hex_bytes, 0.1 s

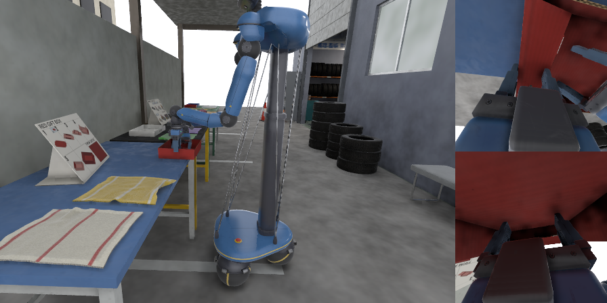R -292 411 1514, -3 74 -67, 100 0 -5, 94. L -294 372 1420, 0 100 3, 5 -3 100, 51. Base. Camera 1232, 1 26 97, 100 -3 0

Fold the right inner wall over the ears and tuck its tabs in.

8008008008008008000157FD7FF81880C8027FF78A800800800
